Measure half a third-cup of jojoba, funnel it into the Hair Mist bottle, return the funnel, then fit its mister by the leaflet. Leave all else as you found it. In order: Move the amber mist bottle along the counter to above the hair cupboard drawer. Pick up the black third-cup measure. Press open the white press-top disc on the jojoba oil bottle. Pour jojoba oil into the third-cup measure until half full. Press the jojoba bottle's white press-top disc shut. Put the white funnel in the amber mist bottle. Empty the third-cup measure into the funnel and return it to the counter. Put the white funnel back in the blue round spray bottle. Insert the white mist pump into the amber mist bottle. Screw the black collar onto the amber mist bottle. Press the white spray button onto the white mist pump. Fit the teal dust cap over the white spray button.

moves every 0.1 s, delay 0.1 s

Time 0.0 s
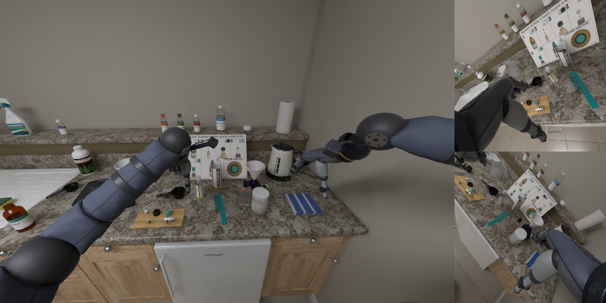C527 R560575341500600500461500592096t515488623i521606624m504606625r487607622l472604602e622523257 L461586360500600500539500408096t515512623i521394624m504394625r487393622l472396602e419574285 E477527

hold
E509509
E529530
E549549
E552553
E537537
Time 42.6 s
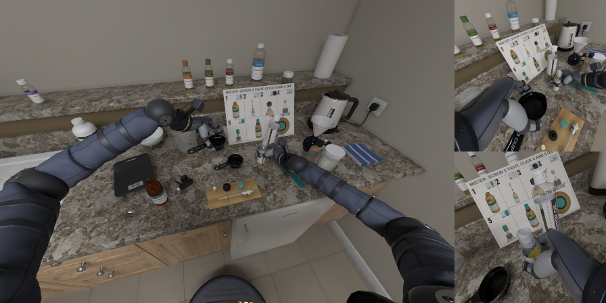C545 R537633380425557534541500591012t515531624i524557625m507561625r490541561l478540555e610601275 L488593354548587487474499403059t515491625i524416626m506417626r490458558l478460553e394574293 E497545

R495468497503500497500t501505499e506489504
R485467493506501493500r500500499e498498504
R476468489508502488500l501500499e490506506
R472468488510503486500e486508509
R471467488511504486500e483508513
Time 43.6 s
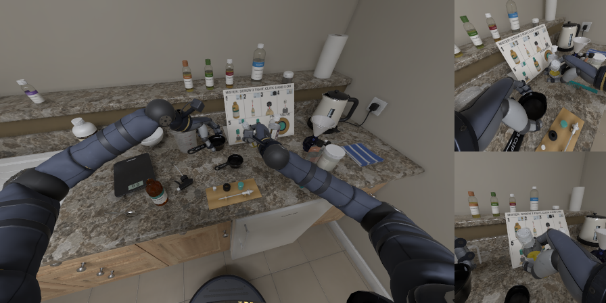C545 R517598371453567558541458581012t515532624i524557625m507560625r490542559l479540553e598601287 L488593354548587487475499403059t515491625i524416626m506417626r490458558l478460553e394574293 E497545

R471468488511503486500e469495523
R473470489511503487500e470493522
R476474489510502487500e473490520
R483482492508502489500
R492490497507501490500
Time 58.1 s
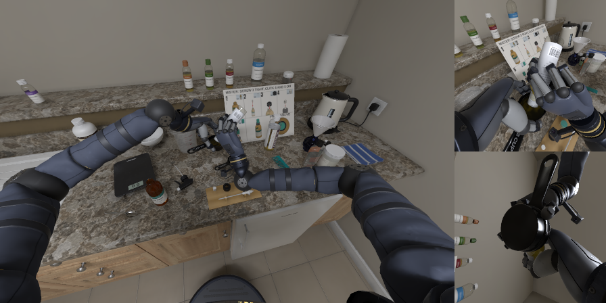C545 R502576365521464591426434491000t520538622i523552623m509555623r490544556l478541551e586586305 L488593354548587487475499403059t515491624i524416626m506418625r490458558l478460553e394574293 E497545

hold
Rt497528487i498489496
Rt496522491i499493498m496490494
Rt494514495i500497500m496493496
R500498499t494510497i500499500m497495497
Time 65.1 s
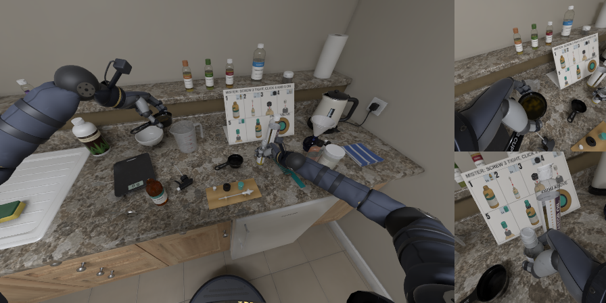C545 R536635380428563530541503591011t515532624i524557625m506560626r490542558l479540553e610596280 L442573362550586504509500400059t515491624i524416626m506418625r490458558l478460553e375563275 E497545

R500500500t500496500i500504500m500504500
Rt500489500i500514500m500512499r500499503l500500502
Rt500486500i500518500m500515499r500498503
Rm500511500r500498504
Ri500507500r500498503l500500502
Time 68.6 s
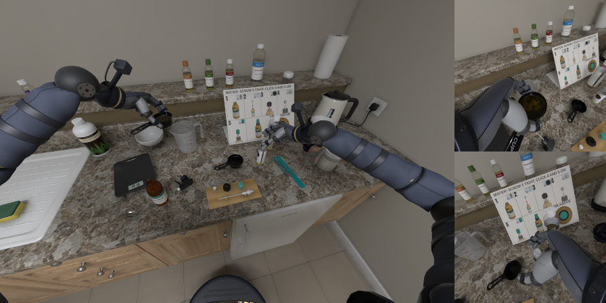C545 R538603369426566514529512595066t515506624i524587626m507587625r490540566l479539559e621577280 L442573362550586504509500400059t515491624i524416626m506418625r490458558l478460553e375563275 E497545

R498511500
R499510500
R500509500
R501511499m499501500e500500500
R501512500
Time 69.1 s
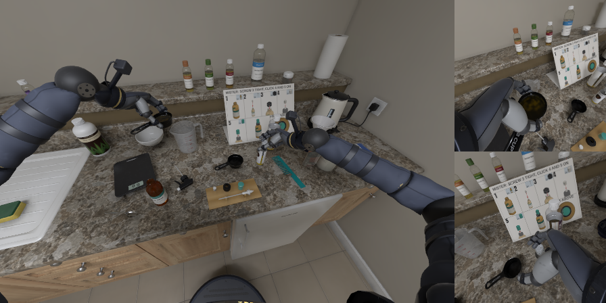C545 R536609369426566514529512595066t515506624i524587626m507587625r490540566l479539559e619580280 L442573362550586504509500400059t515491624i524416626m506418625r490458558l478460553e375563275 E497545

hold
R501508500
R502498500m496503501
R502487500
R504476500m496502501
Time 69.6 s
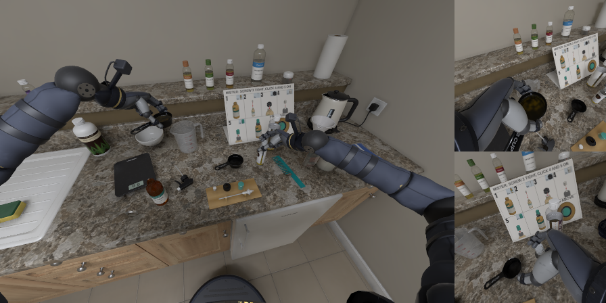C545 R536610369426566515529510595066t515506624i524587626m509586624r490540566l479539559e620579280 L442573362550586504509500400059t515491624i524416626m506418625r490458558l478460553e375563276 E497545

R507470498m499500500
R509473497m501499500
R510479497
R507488499
R503496500
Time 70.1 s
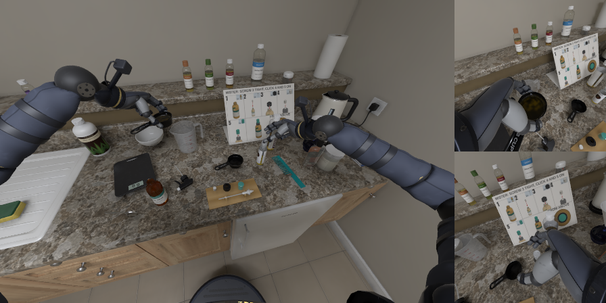C545 R539597368426566514529512595067t515506624i524587626m505588625r490540566l479539559e622574279 L442573362550586504509500400059t515491624i524416626m506418625r490458558l478460553e375563275 E497545

hold
hold
hold
hold
hold
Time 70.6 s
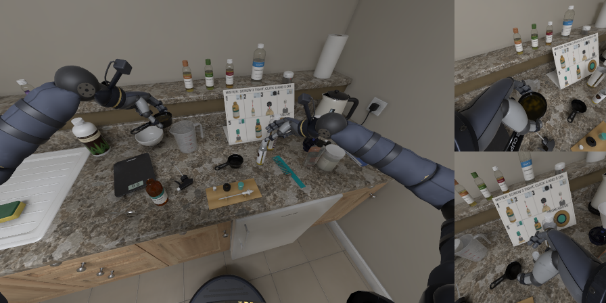C545 R541595368426566514529512595067t515506624i524587626m506588625r490540566l479539559e623573278 L442573362550586504509500400059t515491624i524416626m506418625r490458558l478460553e375563275 E497545

R512499503502500495500t500509500i500492500m500492500
R524498505505499491500t500512500i500489500m500488500
R532498506507499488500t500512500i500489500m500488500
R537498507508500486500t500510500i500489500m501489500
R538498508508500486500t500507500i500494500m501495500
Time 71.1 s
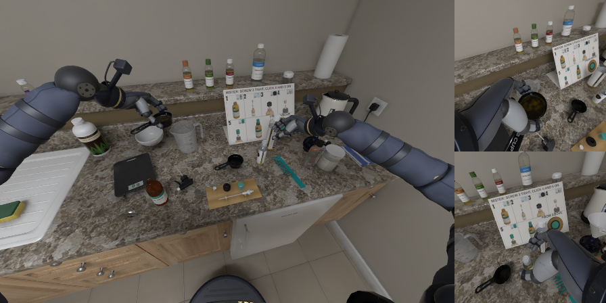C545 R550595370435574518529503596045t515517624i524577626m506577626r490540566l479539559e625571275 L442573362550586504509500400059t515491624i524416626m506418625r490458558l478460553e375563275 E497545

R538498508508499486500t500502500i500496500m500496500e508489489
R539498508509499485500t500499500m500499500
R539498508509500485500t500504499i500496499m500496499r500501499l500500499
R538499507508500485500t500502500i500499500m500499500r500501500l500500501
R539499507508499485500t500504499i500498499m500498499l500499500
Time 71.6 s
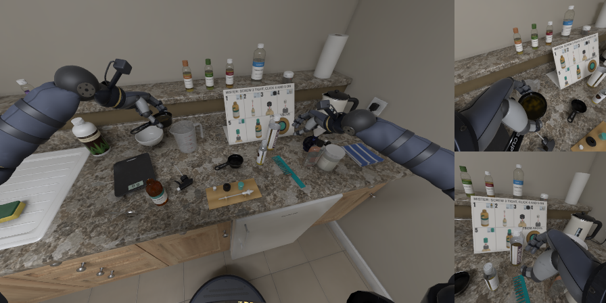C545 R572594375457585530526479594032t515523624i524569625m507570625r490540566l479539559e629566269 L442573362550586504509500400059t515491624i524416626m506418625r490458558l478460553e375563275 E497545

R539499508509499485500t499500500i500501500m500501500l500500501
R538499508509500486500
R538499507508500486500t500499501
R538499507508500485500
R538499508509500485500
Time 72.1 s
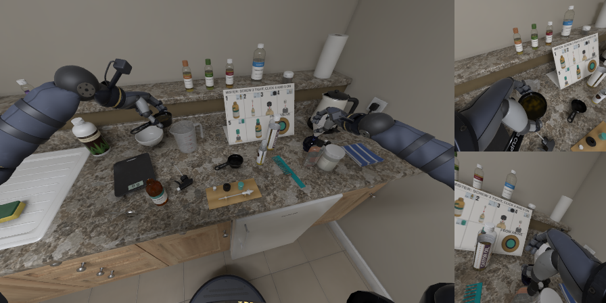C545 R595594380481588544515458590029t515525624i524569625m507569625r490541566l479539560e632564263 L442573362550586504509500400059t515491624i524416626m506418625r490458558l478460553e375563275 E497545

R536499508508499487500
R529500506506499489500
R522500504505500492500
R512500502503500495500
R505500501
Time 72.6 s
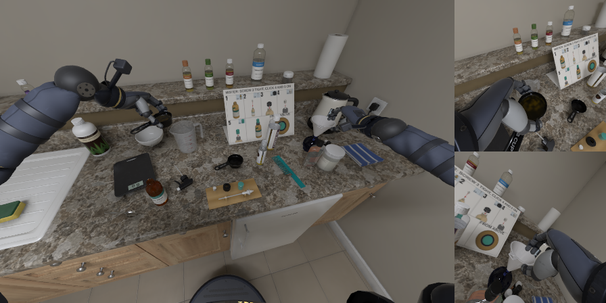C545 R613593384500583555503445583030t515525625i524569625m507569625r490541566l479539560e633564260 L442573362550586504509500400059t515491624i524416626m506418625r490458558l478460553e375563275 E497545

R501500500
hold
hold
R500508505501501500500
R499517511
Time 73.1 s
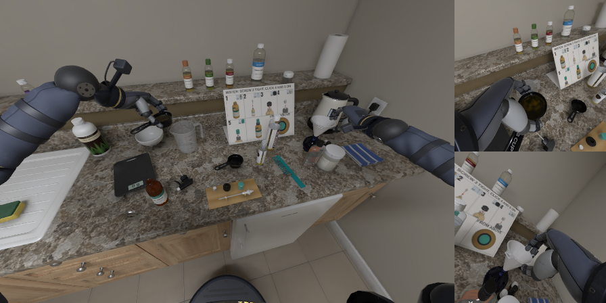C545 R614593385502583556502444583030t515525625i524569625m507569625r490541566l479539560e633564260 L442573362550586504509500400059t515491624i524416626m506418625r490458558l478460553e375563275 E497545

R499519513
R500516512e495506511
R500514510
R500512508
R500508504
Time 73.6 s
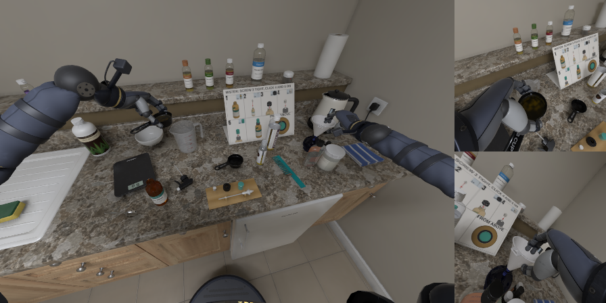C545 R614602391502582557503443582030t515525625i524569625m507569625r490541566l479539560e630568265 L442573362550586504509500400059t515491624i524416626m506418625r490458558l478460553e375563275 E497545

hold
R500500500
Rt500506499i500497500m500496500
Ri500496500
Rt500506500i500496500m500495500
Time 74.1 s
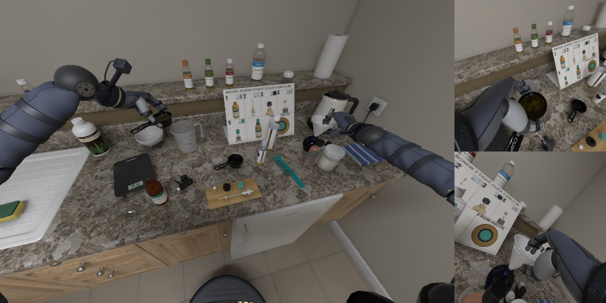C545 R614604392502582557503443582028t515526625i524568625m507568625r490541566l479539560e630570267 L442573362550586504509500400059t515491624i524416626m506418625r490458558l478460553e375563275 E497545

Ri500496500m500495500
Rt500503500i500496500m500495500
Rt500504500i500496500m500495500
Rt500504500i500496500m500495500
Rt500504500i500495500m500495500
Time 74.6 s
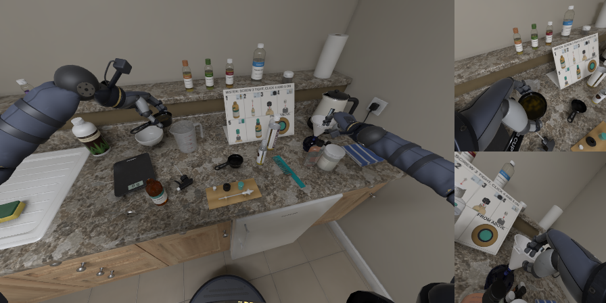C545 R614604392502582557503443582013t515533624i524561625m507560625r490541566l479539560e630570267 L442573362550586504509500400059t515491624i524416626m506418625r490458558l478460553e375563275 E497545

Rt500504500i500495500m500495500
Rt500505500i500495500m500495500
Rt500504500i500495500m500495500
Rt499500500i500495500
Rt501510496i499496498m499496497r500500499l500500499
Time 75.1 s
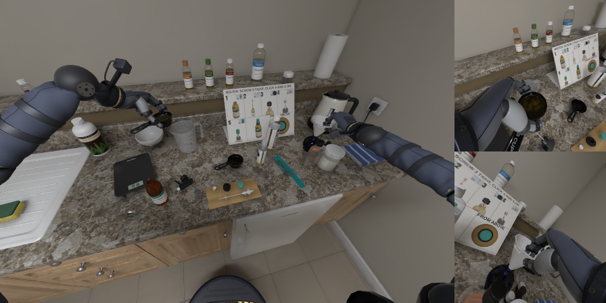C545 R614604392502582557503443582001t515538625i524555626m507553626r490541566l479539560e630570267 L442573362550586504509500400059t515491624i524416626m506418625r490458558l478460553e375563275 E497545

Rt502522491i497492496m499492495r500500497l500500497
R500499500t504530486i497490495m499488493l501500497
R500492500t503527487i497488494m499488493r500500497
R500485499m497487493r500500497l501501498
R500482499l500500498
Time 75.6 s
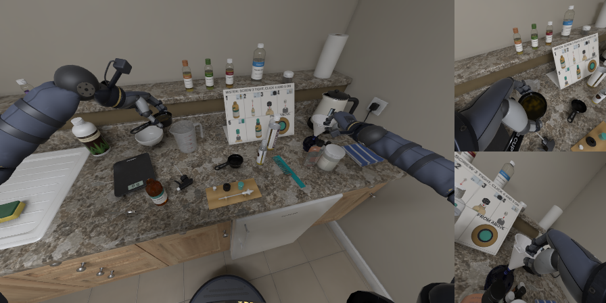C545 R614603392502582557503443582000t516541624i524553625m509552625r490541563l479539557e630569267 L442573362550586504509500400059t515491624i524416626m506418625r490458558l478460553e375563275 E497545

R500482499i497488495r500500497l500500498
R500480499t504526488l500500498
R500479499r499500497l500501498
R500480499
R500483500t503526488i498487494r500501498l500501498
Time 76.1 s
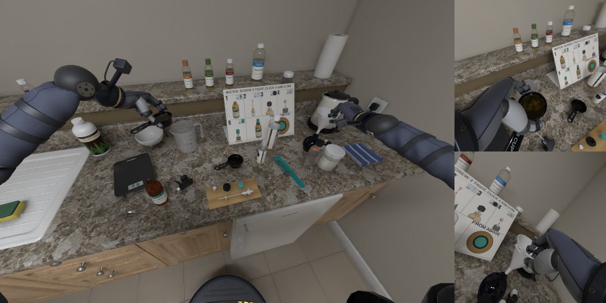C545 R614592392502582557503443582000t515540624i522554625m502552625r490540559l479540554e631565266 L442573362550586504509500400059t515491624i524416626m506418625r490458558l478460553e375563275 E497545

R500490500
hold
Rr499501499l500501499
hold
E502500
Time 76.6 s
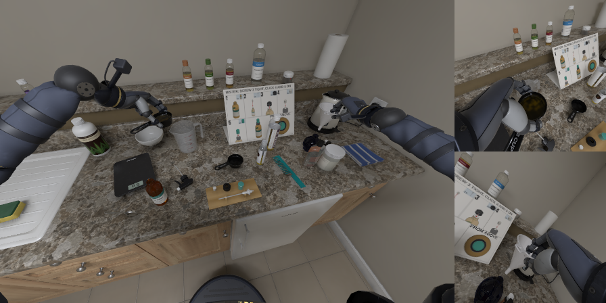C545 R614588392502582556503443582000t515540624i522553625m502552625r490542557l478541551e631563266 L442573362550586504509500400059t515491624i524416626m506418625r490458558l478460553e375563275 E497545

E518500
E546500
Rt502526488m503487493r500501499 E572500
E581500
E566500
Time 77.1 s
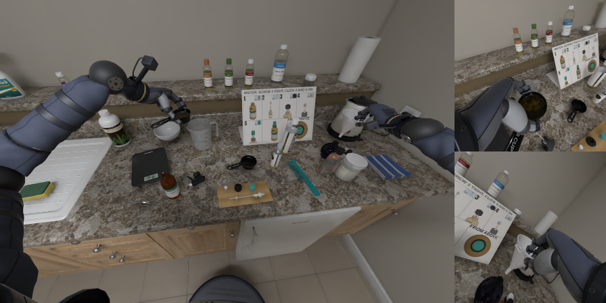C545 R639588372511582555516443581000t515540624i522553625m502551625r490542556l478542551e635563245 L464573369550586496493500400059t515491624i524416626m506418625r490458558l478460553e384563294 E506545

hold
hold
Rt501527487m503487492
hold
Rt500526488m501488493
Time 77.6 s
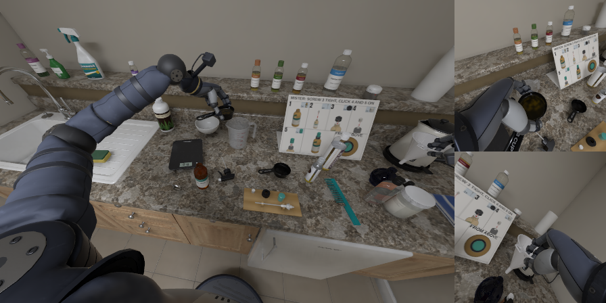C545 R668588336523582551534443575000t515540624i522553625m504551625r490543556l478542551e636563214 L497573374548586485471500404059t515491624i524416626m506418625r490458558l478460553e402563319 E519545

Rm497491495
hold
R494496500500499500500m498489494 L497497501
R484490500500496500500m499487492 L491490503
R472484499500493500500 L483482505
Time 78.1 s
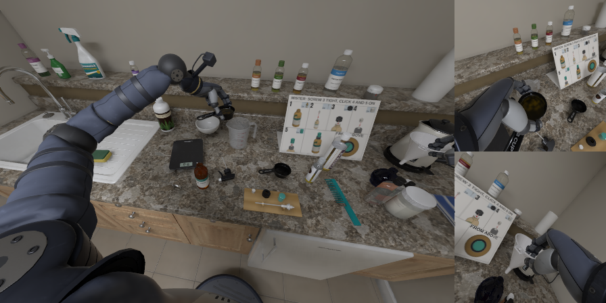C545 R667587336523582552533443575000t514541624i523553625m505553625r490543556l478542551e636563213 L497573374548586485470500404059t515491624i524416626m506418625r490458558l478460553e402563319 E519545

R460482499500491500500t502526488m501486492 L477476507
R452483500500490500500 L474473508
R448487501499490500500 L472470510
R447492501499489500500m499488494 L472470510
R447495501500488500500e500497502 L475473509
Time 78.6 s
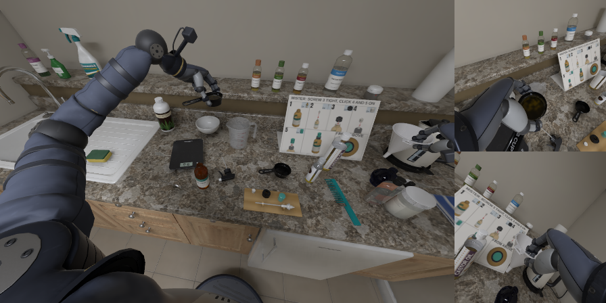C545 R645579336515583554520444580000t514540624i523553624m507552625r490543556l478542551e636561211 L484560378548586485471500404059t515491624i524416626m506418625r490458558l478460553e399558317 E519545

R447497500500489500500e500498504 L479478507
R446497500500489501500e500500507 L484482506
R446499501500489501500e500503509 L489488504
R446500501500489500500e500503511
R446501501499489500500
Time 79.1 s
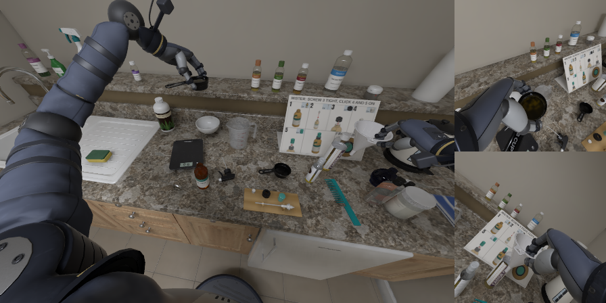C545 R614577337503583556503444583000t514541624i523552624m508553625r490543556l478542551e636561213 L474549382548586485470500404059t515491624i524416626m506418625r490458558l478460553e399554317 E519545

R447500501499489500500 L500500500
R447501501500489500500
R446501501500489501500
R446502501500489501500
R446502501500488500500t503526488i498489495m497487492e495505527
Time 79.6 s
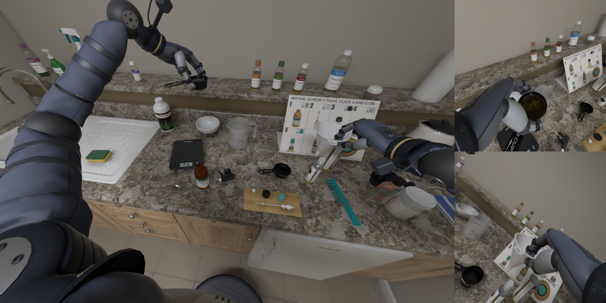C545 R584578337492583555486444582000t514541624i523552624m508553625r490543556l478542551e635565224 L474549382548586485470500404059t515491624i524416626m506418625r490458558l478460553e399554317 E519545

R446502501500489500500
R447501501500489500500
R446502500499489500500
R446502501500489500500
R447502501500489500500e483505536
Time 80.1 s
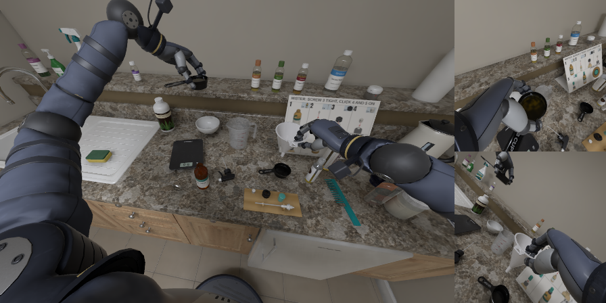C545 R553579337480583551468445577000t514541624i523552624m507553625r490543556l478542551e630569241 L474549382548587485471500404059t515491624i524416626m506418625r490458558l478460553e399554317 E519545

R447502501500489501500e480504536
R446502501500489501500e477506536
R446502501500489500500e476505535
R447502501500489500500e472502535
R447501501500489500500
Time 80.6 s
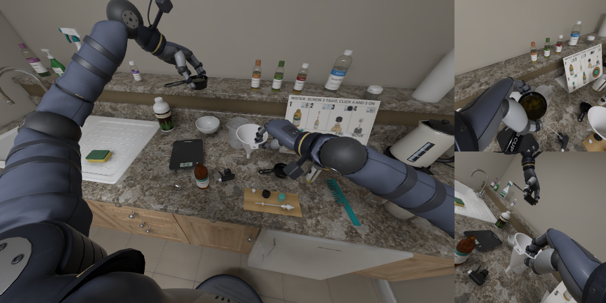C545 R522580338470584546453445569000t514541624i523552624m507553625r490543556l478542551e618572262 L474548382548587485471500404059t515491624i524416626m506418625r490458558l478460553e399554317 E519545

R447501501500490500500
R449500501500490501500
R453499500500490501500
R460499500501492500500
R468499500500494500500
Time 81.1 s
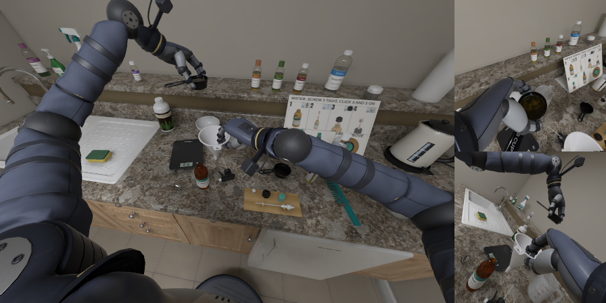C545 R494581338461584538440445559000t514541624i523552624m507553625r490543556l478542551e601572278 L474549382548586485471500404059t515491624i524416626m506418625r490458558l478460553e399554317 E519545

R473499500500495500500t504526488i498490496m498486492e482494513
R480499500500496501500
R490499500500498501500
hold
hold
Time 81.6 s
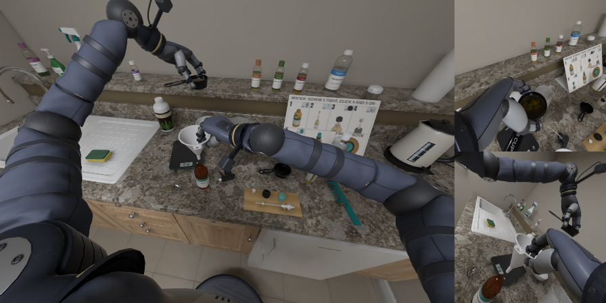C545 R480580338458584535435445553000t514541624i523553625m506553625r490543556l478542551e592570285 L474548382548586485471500404059t515491624i524416626m506418625r490458558l478460553e399554317 E519545

hold
hold
hold
hold
R500500500
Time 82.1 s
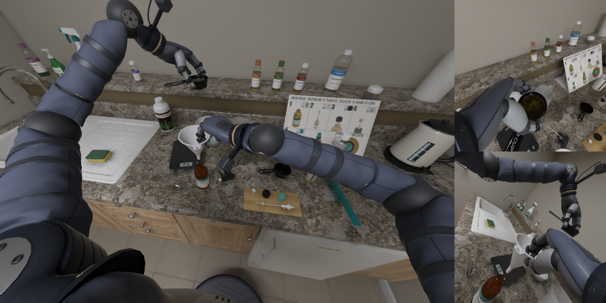C545 R480580338458584535435445553000t514541624i523553625m506553625r490543556l478542551e592570285 L474548382548586485470500404059t515491624i524416626m506418625r490458558l478460553e399554317 E519545

hold
hold
hold
hold
hold
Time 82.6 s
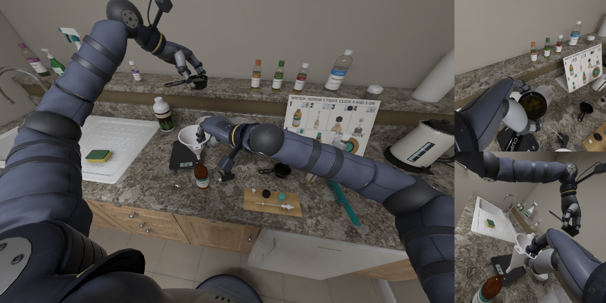C545 R480580338458584535435445553000t514541624i523553625m506553625r490543556l478542551e592570285 L474548382548586485470500404059t515491624i524416626m506418625r490458558l478460553e399554317 E519545

R500508496500500499500
R500516494
R500517496
R500515498
R500515499
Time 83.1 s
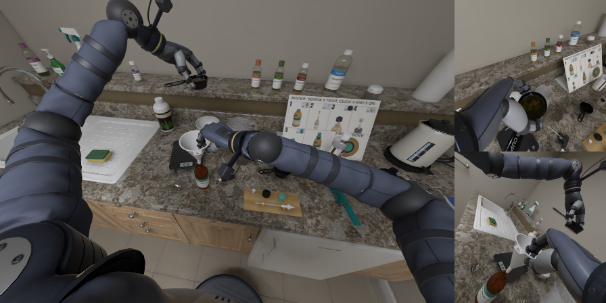C545 R480585337458584535435446553000t514541624i523553625m506553625r490543556l478542551e592574284 L474548382548586485470500404059t515491624i524416626m506418625r490458558l478460553e399554317 E519545

R500516499
R500515500
R500513500
R500508499
hold
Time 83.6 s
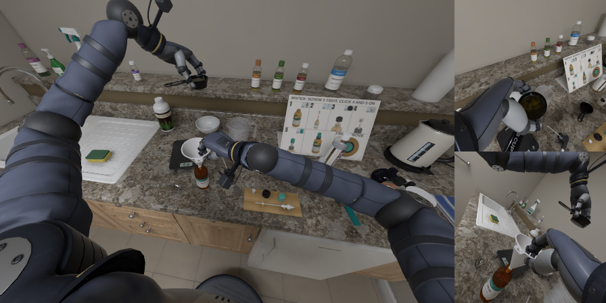C545 R480594337458584535435446553000t514541624i523553625m506553625r490543556l478542551e592580282 L474548382548586485470500404059t515491624i524416626m506418625r490458558l478460553e399554317 E519545

R500501500
R500500500t505526488i497488495
hold
hold
Rt503520492i499491496m500489494 Lt501491500i500504500r500500501
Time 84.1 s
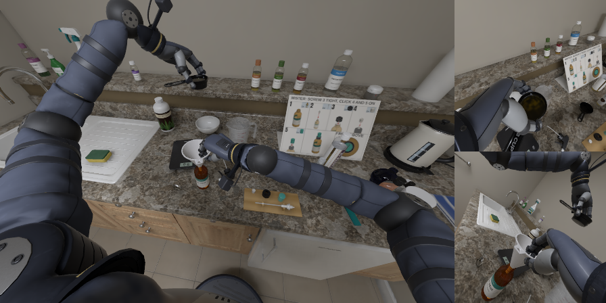C545 R480595336458584535435446553000t514541624i522553625m506552625r490543556l478542551e592581281 L474548382548586485470500404059t515491624i524416626m506418625r490458558l478460553e399554317 E519545

Rt501507498i500497499m500496498 Lt501485499i500507500m500507499
Rt500499500i500501500m499501500 Lt501481498i499509499m500509498r500499499l500499499
Rt500498500i500502500m498502500 Lm500510498r500499498
Rt500497500i500503500m499503500 Lt501481498i499509499
Rt500497500i500504500m500504500 Lr499499498l500499499
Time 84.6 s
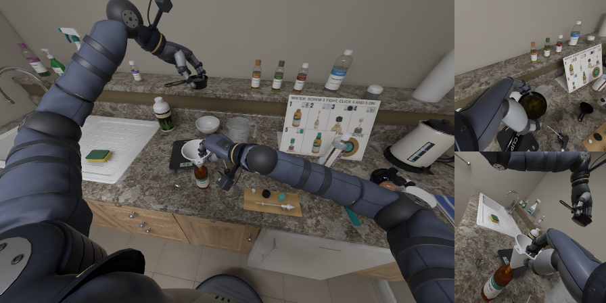C545 R480595336458584535435446553001t514538624i523554625m506554625r490543556l478542551e592581281 L474548382548586485470500404057t515490624i524417625m506418625r490458558l478459552e399554317 E519545

Rt500489500i500512500m500513500r500499504l501498503
Rt500488500i500512500m501513500r500499503l500499503
Ri501509500r500498506l501498505
Rr500499504l500499503
hold
